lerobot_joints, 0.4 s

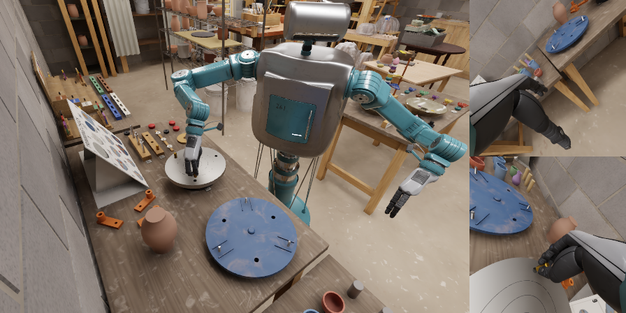R joints 74 54 -74 110 51 -63 45, 539 -213 118, 0 0 -100, 96 27 0, 2, tips 14 36 124, 24 51 125, 6 55 125. L joints -30 46 51 124 79 -77 -25, 319 460 113, 0 0 -100, -92 39 0, 96, tips 15 12 123, 21 -106 124, 4 -106 125. Torso joints 289. Base. Camera 1059 223 706, -70 -37 -61, -48 87 3
{"right_j1.pos": 74.5, "right_j2.pos": 53.6, "right_j3.pos": -74.5, "right_j4.pos": 110.2, "right_j5.pos": 50.7, "right_j6.pos": -62.9, "right_j7.pos": 44.6, "right_grip.pos": 2, "right_thumb_x.pos": 14.4, "right_thumb_y.pos": 36.0, "right_thumb_z.pos": 123.7, "right_index_x.pos": 23.9, "right_index_y.pos": 51.2, "right_index_z.pos": 125.3, "right_middle_x.pos": 6.3, "right_middle_y.pos": 55.5, "right_middle_z.pos": 125.3, "left_j1.pos": -30.1, "left_j2.pos": 45.8, "left_j3.pos": 51.3, "left_j4.pos": 123.5, "left_j5.pos": 78.8, "left_j6.pos": -76.6, "left_j7.pos": -25.4, "left_grip.pos": 100, "left_thumb_x.pos": 15.1, "left_thumb_y.pos": 12.0, "left_thumb_z.pos": 123.1, "left_index_x.pos": 21.2, "left_index_y.pos": -105.6, "left_index_z.pos": 124.2, "left_middle_x.pos": 4.1, "left_middle_y.pos": -106.2, "left_middle_z.pos": 125.3, "t1.pos": 289.0, "forward.pos": 0.0, "left.pos": 0.0, "turn_left.pos": 0.0}

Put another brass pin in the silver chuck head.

{"right_j1.pos": 73.9, "right_j2.pos": 53.0, "right_j3.pos": -74.7, "right_j4.pos": 109.1, "right_j5.pos": 50.7, "right_j6.pos": -62.4, "right_j7.pos": 44.3, "right_grip.pos": 0, "right_thumb_x.pos": 15.0, "right_thumb_y.pos": 45.0, "right_thumb_z.pos": 120.8, "right_index_x.pos": 22.1, "right_index_y.pos": 46.4, "right_index_z.pos": 123.6, "right_middle_x.pos": 6.3, "right_middle_y.pos": 49.5, "right_middle_z.pos": 122.3, "left_j1.pos": -30.1, "left_j2.pos": 45.8, "left_j3.pos": 51.3, "left_j4.pos": 123.5, "left_j5.pos": 78.8, "left_j6.pos": -76.6, "left_j7.pos": -25.4, "left_grip.pos": 100, "left_thumb_x.pos": 15.1, "left_thumb_y.pos": 12.0, "left_thumb_z.pos": 123.1, "left_index_x.pos": 21.2, "left_index_y.pos": -105.6, "left_index_z.pos": 124.2, "left_middle_x.pos": 4.1, "left_middle_y.pos": -106.2, "left_middle_z.pos": 125.3, "t1.pos": 289.0, "forward.pos": 0.0, "left.pos": 0.0, "turn_left.pos": 0.0}
